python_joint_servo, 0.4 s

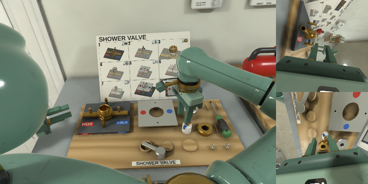R joints 106 65 -88 113 134 -117 -20, 457 -320 115, -1 0 -100, 96 29 -1, 38. L joints 50 59 -61 116 -16 15 -21, 502 99 115, 43 -90 0, 0 0 100, 26. Torso joints 265. Base. Camera -15 -179 599, 78 2 -62, -1 -100 -5
right.servo_j([1.843, 1.136, -1.543, 1.968, 2.330, -2.039, -0.351])
right.gripper.move(0.038)
left.servo_j([0.865, 1.023, -1.059, 2.023, -0.272, 0.268, -0.375])
left.gripper.move(0.026)
torso.move(0.265)
base.move(0.000, 0.000, 0.000)

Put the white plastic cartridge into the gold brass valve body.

right.servo_j([1.821, 1.127, -1.534, 1.871, 2.307, -2.052, -0.436])
